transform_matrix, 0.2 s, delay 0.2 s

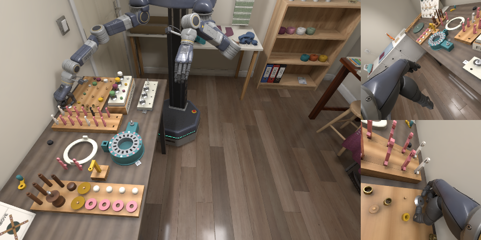R 725 -429 859, -1 -4 -100, 95 -31 0, 17, tips 17 23 107, 18 68 108, 6 43 71, -10 40 63, -21 39 57. L 559 204 1097, 0 0 -100, -100 0 0, 96, tips 15 12 123, 21 -106 124, 4 -106 125, -13 -107 122, -28 -104 102. Base. Camera 1361 421 1629, -67 -18 -72, -27 96 1
right matrix: 0.308 0.951 -0.013 0.725 0.950 -0.308 -0.044 -0.429 -0.046 0.001 -0.999 0.859; gripper: 0.017; thumb: 0.017 0.023 0.107; index: 0.018 0.068 0.108; middle: 0.006 0.043 0.071; ring: -0.010 0.040 0.063; little: -0.021 0.039 0.057
left matrix: 0.000 -1.000 -0.002 0.559 -1.000 0.000 0.000 0.204 0.000 0.002 -1.000 1.097; gripper: 0.096; thumb: 0.015 0.012 0.123; index: 0.021 -0.106 0.124; middle: 0.004 -0.106 0.125; ring: -0.013 -0.107 0.122; little: -0.028 -0.104 0.102
base: 0.000 0.000 0.000

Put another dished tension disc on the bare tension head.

right matrix: 0.308 0.951 -0.011 0.723 0.951 -0.308 -0.022 -0.422 -0.024 -0.003 -1.000 0.880; gripper: 0.002; thumb: 0.017 0.027 0.105; index: 0.018 0.064 0.106; middle: 0.006 0.044 0.066; ring: -0.010 0.040 0.059; little: -0.021 0.039 0.054
